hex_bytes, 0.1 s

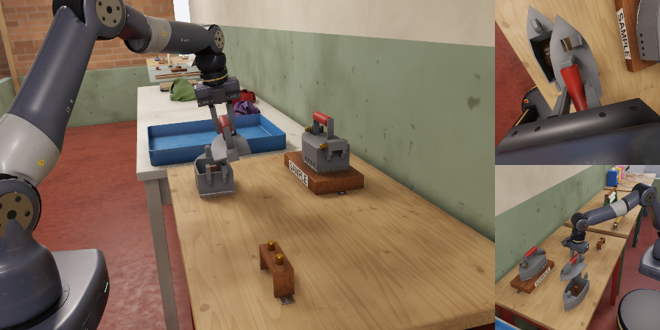R -75 280 1106, 12 99 10, 98 -13 14, 28. Base. Camera 471, -2 33 94, 100 6 0

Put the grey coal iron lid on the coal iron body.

85680980B7EF8117D4D87800800800
